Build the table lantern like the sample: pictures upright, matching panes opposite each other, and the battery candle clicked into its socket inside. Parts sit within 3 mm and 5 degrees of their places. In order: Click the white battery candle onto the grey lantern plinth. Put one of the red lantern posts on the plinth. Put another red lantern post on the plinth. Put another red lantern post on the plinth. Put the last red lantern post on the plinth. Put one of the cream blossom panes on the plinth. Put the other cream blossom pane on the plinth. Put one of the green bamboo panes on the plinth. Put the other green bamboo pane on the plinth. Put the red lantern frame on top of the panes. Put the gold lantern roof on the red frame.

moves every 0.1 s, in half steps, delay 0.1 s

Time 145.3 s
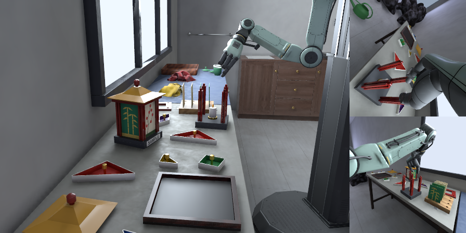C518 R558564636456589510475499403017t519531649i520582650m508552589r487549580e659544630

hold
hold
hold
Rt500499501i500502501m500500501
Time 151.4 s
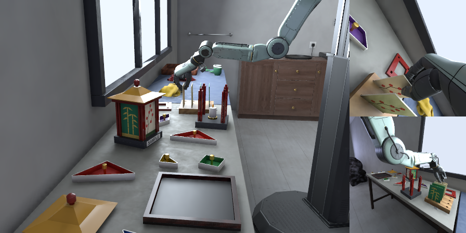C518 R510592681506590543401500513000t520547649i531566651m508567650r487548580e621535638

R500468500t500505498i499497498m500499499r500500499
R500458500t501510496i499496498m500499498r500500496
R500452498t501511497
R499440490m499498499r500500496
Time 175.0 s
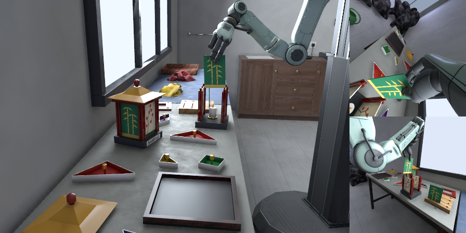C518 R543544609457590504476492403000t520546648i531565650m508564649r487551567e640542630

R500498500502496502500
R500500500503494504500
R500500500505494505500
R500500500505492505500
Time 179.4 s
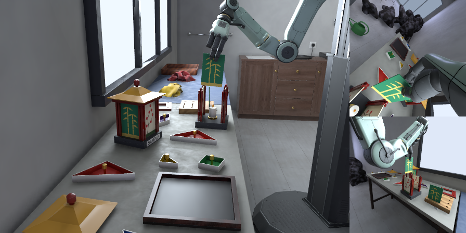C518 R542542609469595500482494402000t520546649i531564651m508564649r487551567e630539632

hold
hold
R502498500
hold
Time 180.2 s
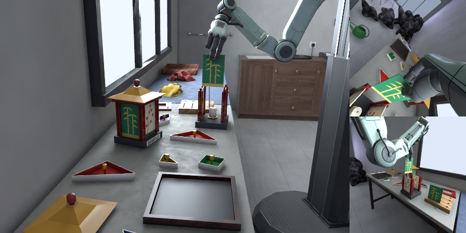C518 R542543609473596499481494402000t520546649i531564651m508564649r487551567e628538632

R502506502
R502510500
R500514500
R500514500
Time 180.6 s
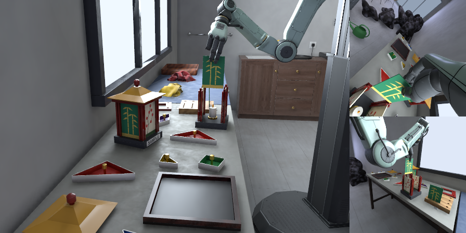C518 R542545609473596499481494402000t520546649i531564651m508564649r487551567e629538632

R500516500
R500516500
R500512500
R500506500
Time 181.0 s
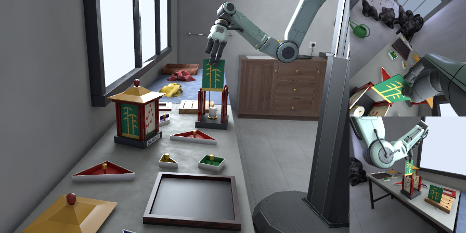C518 R542548609473596499481494402000t520546649i531564651m508564649r487551567e630539632

hold
Rt499506498
R500500500
R500502500
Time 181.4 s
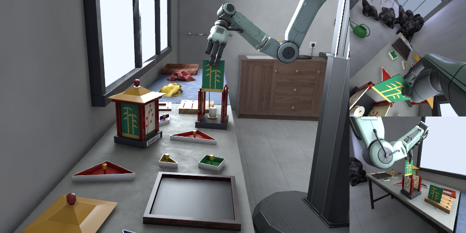C518 R542549609473596499481494402000t519546649i531564651m508564649r487551567e631539632

R500516500
R500534500
R500550498
R500562498500502500500
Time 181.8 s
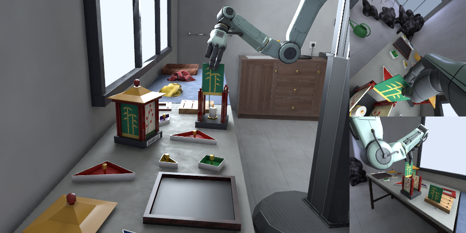C518 R542554609473596499481494402000t519546649i531564651m508564649r487551567e633539632

R500572500
R502580500500500500500
R502580500
R502574500
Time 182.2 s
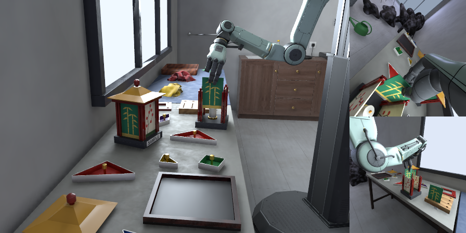C518 R542571609474597500481494402000t519546649i531564651m508564649r487551567e639541631

R500560500
R500546500
R500530500
R502518500
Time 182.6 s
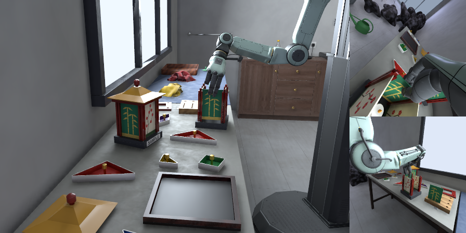C518 R542584609474597499481494402000t519546649i531564651m508564649r487551567e642542631

hold
R500502500
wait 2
R500498500t500505499i500498499
R500496500t500502500i500499500m500499500
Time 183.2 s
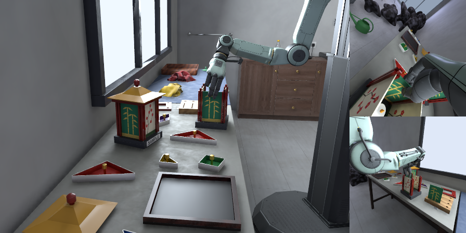C518 R542585609473596500481494402000t519546649i531564651m508564649r487551567e643542630

Rt500499500i500501500m500501500
hold
Ri500501500m500501500
Rt500499500i500501500m500501500
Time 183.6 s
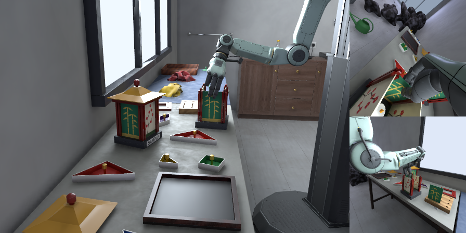C518 R542585609473596500481494402002t519544649i531565651m508565649r487551567e643542630

Rt500497500i500503500m500503500
Rt500494500i499508499m500507500r500499503
Rr500499506
Rt500498500m500504501r500499507
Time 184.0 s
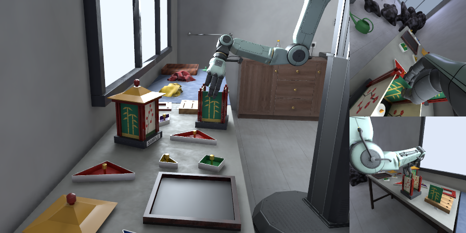C518 R542585609473596500481494402011t519540649i531570650m508570649r487551569e643542630

R500496500r500499507
R500480500r500499506
R500462500500502500500r500499504
R500450502502508500500m500501500
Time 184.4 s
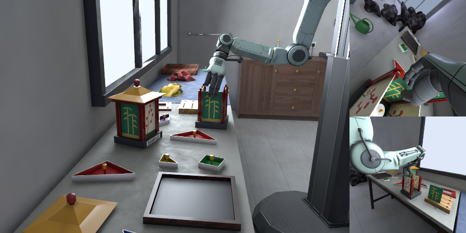C518 R542582609473596500480494402015t519539649i530573650m508573650r487549578e642542631

R501446508502516500500r500499501
R503446523504526501500
R503450537504532501500
R504458547504534502500
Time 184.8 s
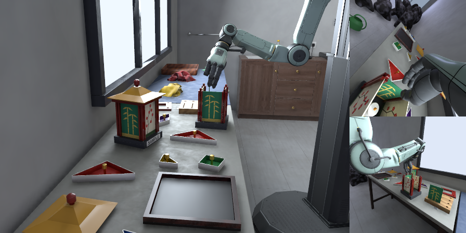C518 R542570613473596506466496406015t519539649i530573650m508574650r487548579e644542630

R503466555506536503500
R502474559506536501500
R504480561506534501500
R504486563506534501500
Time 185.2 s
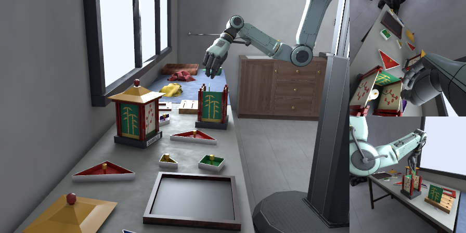C518 R543563624475596515444498417015t519539649i530573650m508574650r487548579e647543631

R504492565506536503500
R503498567506536503500
R504504565506534501500
R502510563508534501500
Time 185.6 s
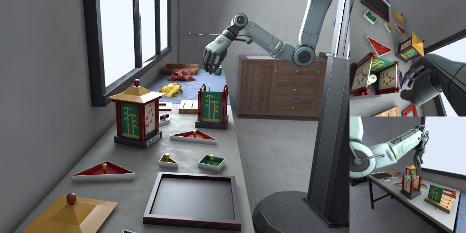C518 R544561641480594526422500438015t519539649i530573650m508574650r487548579e652543631

R502516563508536501500
R502520563506536503500
R502524563506536503500
R502526561506534501500
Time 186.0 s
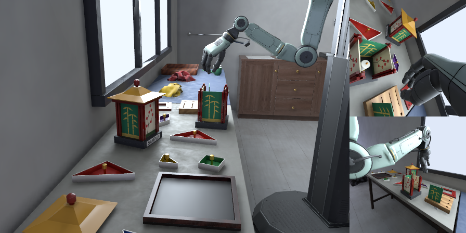C518 R545564654486593533409501458015t519539649i530573650m508574650r487548579e654544631

R502530559506534501500
R503534557508536503500
R501540555508536503500
R500544548506534501500
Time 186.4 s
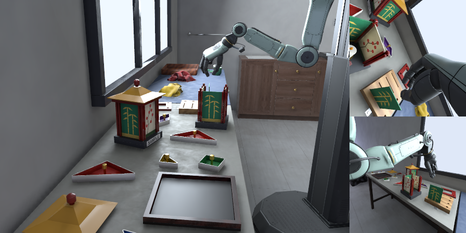C518 R546571668495592539401501485015t519539649i530573650m508574650r487548579e655544630

R499548538506532501500
R499544522506524503500
R499540508504516501500
R500542500502508500500
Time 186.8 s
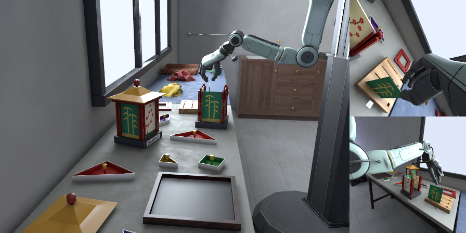C518 R546581677505590543401500510015t519539649i530573650m508574650r487548579e655544630

R498544498
R500542498
R500532500
R500518500
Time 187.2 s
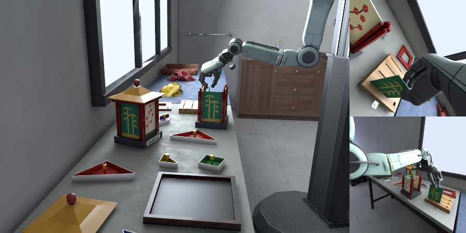C518 R546590677506590543401500512015t519539649i530573650m508574650r487548579e656544630

hold
hold
Rt500501500i500499500m500499500
Rt500505500i500496500m500495500
R500498500t500506500i500495500m500495500
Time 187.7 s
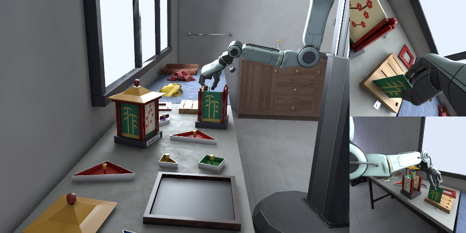C518 R546592677505590543401500512014t519540649i530573650m508573650r487548579e656544630

Rt500505500i500494500m500495500
Rt500505500i500494500m500494500
Rt500505500i500494500m500495500
Rt500505500i500495500m500495500
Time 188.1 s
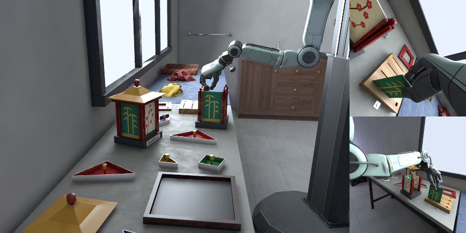C518 R546592677505590543401500512002t519545649i530567650m508567650r487548579e656544630

R500488500t501504498i500498499m500499499
R502472500t501508497i499497498m499497498r500500497
R500460500500498500500t501509496m499497497r500500496
R500454500500492500500t501510497i499495498m499495498
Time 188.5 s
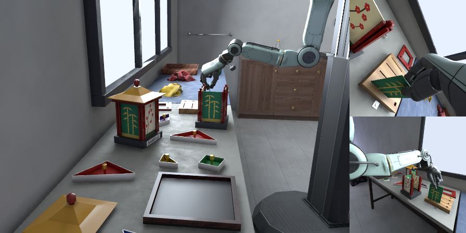C518 R546589677505590543401500512000t519546649i531565650m508565650r487548579e656544630

R502446496500482500500r500500497
R503438490500472502500t501508498r500500497
R504434482500464502500
R505436478498462500500m500496498r500501497
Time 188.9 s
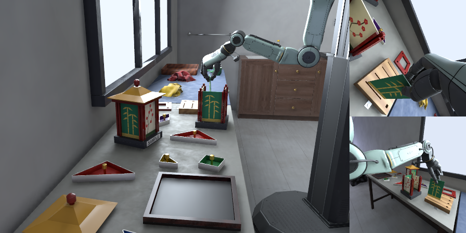C518 R546577676498590544400499499000t519547649i531565650m508565650r487548574e657544630

R505438476498464500500
R503438476498464502500t501509497r500501497
R503438474498464502500
R504438472498464500500r500501497
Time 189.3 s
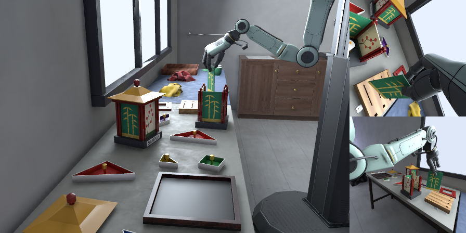C518 R547563670485590541405498470000t519547649i531565650m508565650r487549571e656544631

R504440470498464500500
R504440468498462500500
R504442468498462500500r500502499
R504444466498464502500
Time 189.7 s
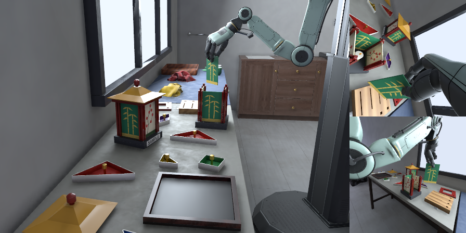C518 R547547662472590533419497441000t519547649i531565650m508565650r487550568e648543635

R503446462498464502500
R503448458498464500500
R504458450498464500500
R503472444498464500500
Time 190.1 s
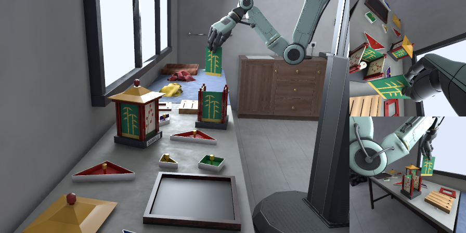C518 R548537654464590525436495423000t519547649i531565650m508565650r487552567e642542638

R503490442498462500500
R504512440496462499500
R502530452496466499500
R502542468498470500500
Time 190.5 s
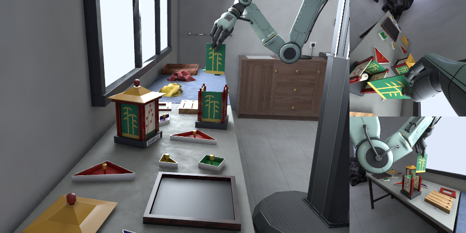C518 R549535640457590511463494407000t519547649i531565650m508565650r487552567e639541638

R502542482498476500500
R501532492498486500500
R500518500
hold
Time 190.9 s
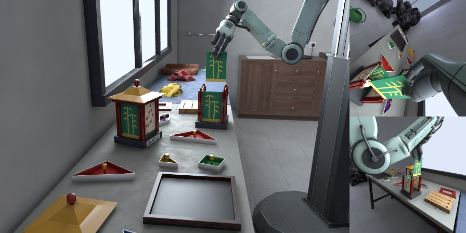C518 R549543636456590504477494403000t519547649i531565650m508565650r487552567e641541637

R500500500
hold
hold
R500500500500498502500
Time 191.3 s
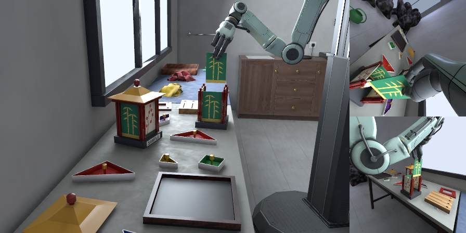C518 R549544636456590504477493403000t519547649i531565650m508565650r487552567e641541637

R500502502500496502500
R499506504500496502500
R500510502
R500514500
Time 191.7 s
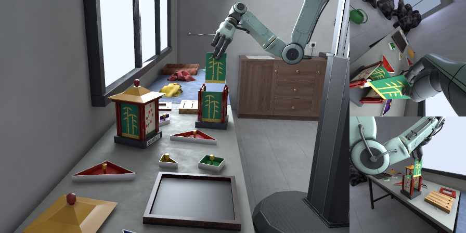C518 R549544636455589503480493402000t519547649i531565650m508565650r487552567e641541638

R502516500
R502516500
R500514500
R500510500
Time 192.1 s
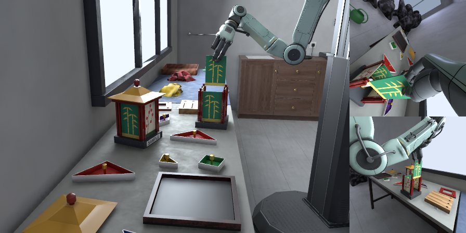C518 R549548636455589503480493402000t519547649i531565650m508565650r487552567e643542637

hold
hold
R500516498502500500500
R498534498
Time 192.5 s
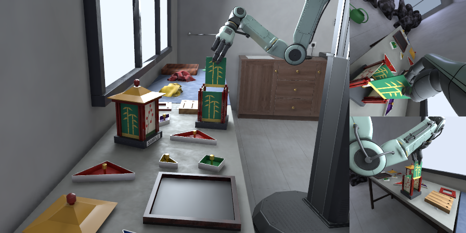C518 R549549636455589503480493402000t519547649i531565650m508565650r487552567e644542636

R499550496502500498500
R501562496
R500572498502500500500
R500580500
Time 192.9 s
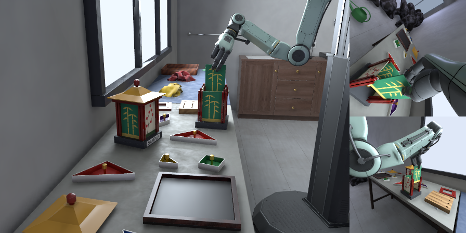C518 R549560636456590504480495402000t519547649i531565650m508565650r487552567e648543634

R500580500
R502574500
R502560500
R500544500
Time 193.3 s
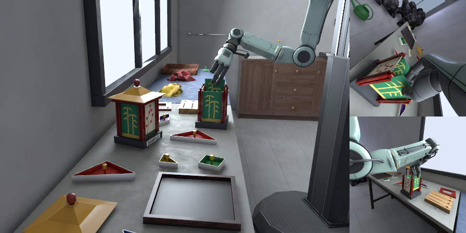C518 R549579636456589505480495402000t519547649i531565650m508565650r487552567e654544632

R500530500
R502518500
R502508500
hold
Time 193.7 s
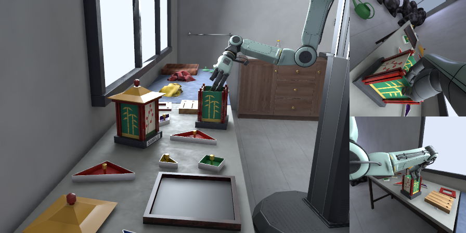C518 R549585636455589505480495402000t519547649i531565650m508565650r487552567e655544632

hold
Rt500506498i499496499
R500498500t500502500i500499500m500499500
Rt500499500i500501500m500501500
hold
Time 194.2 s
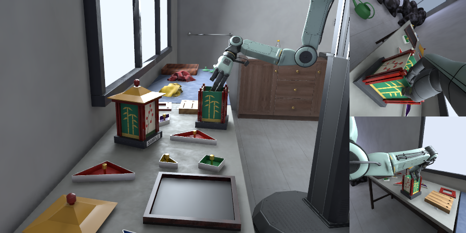C518 R549585636455589505480495402001t519546649i531565650m508565651r487552567e655544632

Ri500501500m500501500
Rt500499500i500501500m500501500
Rt500497500i500503500m500503500
Rt500494500i500507500m500507500r500498503
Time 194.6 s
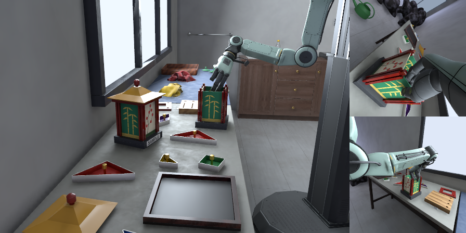C518 R549585636455589505480495402004t519544649i531567650m508567650r487552567e655544632

Rr500497507
Ri500504500r500497508
Rt500501500i500499500m500499500r500498507
R500486500t500498500i500502500m500501500r500500505
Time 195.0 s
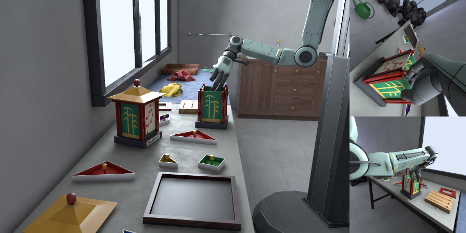C518 R549585636455589505480495402014t519539649i531573650m508573651r487548576e655544632

R500468500t500495500i500506500m500505500r500500504
R498452500498504500500t500491500i500509500m500509500
R496444501496510498500t500489500i500510500m500511500
R486438512495520493500t500491500i500509500m500509500
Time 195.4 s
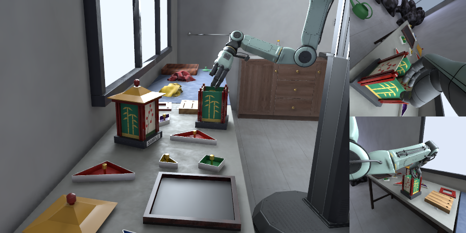C518 R548575636456590505476494403031t519531649i531581650m508581650r487548580e653544632

R473436523493528491500
R457442535491532491500
R446456545491534491500
R438472555491534493500
